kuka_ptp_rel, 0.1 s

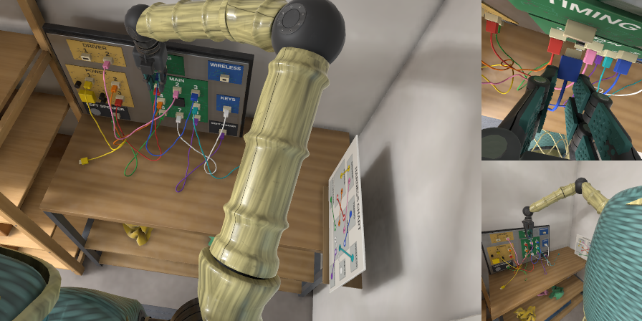R joints 128 28 38 95 -62 -58 65, 822 -187 1131, 11 -4 -99, -33 -94 0, 21. Torso joints 762. Camera 33 -214 1954, 49 -17 -85, -21 -98 8

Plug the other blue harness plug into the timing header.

PTP_REL {A1 -0.12, A2 -0.06, A3 0.02, A4 -0.36, A5 0.12, A6 -0.08, A7 -0.27}
GRIP(0.0)
